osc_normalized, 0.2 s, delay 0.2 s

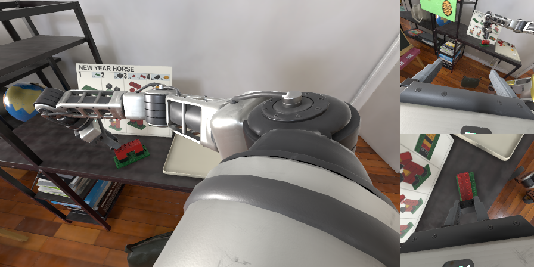R 542 -289 104, -19 -36 -91, -89 46 0, 31. L 318 402 275, 53 -78 -34, -82 -57 4, 110. Base. Head -62 43. Camera 80 -73 523, 35 -65 -68, -88 -48 0

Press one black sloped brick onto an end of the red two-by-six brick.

[-0.001, 0.002, -0.008, 0.000, 0.000, 0.000, 1.00, 0.000, 0.000, 0.000, 0.000, 0.000, 0.000, -1.00, 0.000, 0.000, 0.000, 0.000, 0.000]
